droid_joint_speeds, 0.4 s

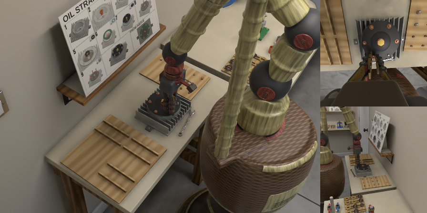R joints -40 -13 52 119 0 21 13, 275 203 91, 0 0 -100, 45 -89 0, 10. Torso joints 262. Camera -601 755 1329, 56 -32 -77, -47 -88 3

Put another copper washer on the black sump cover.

[0.00, 0.02, 0.02, -0.01, 0.00, -0.02, 0.00, 0.94, 0.000]
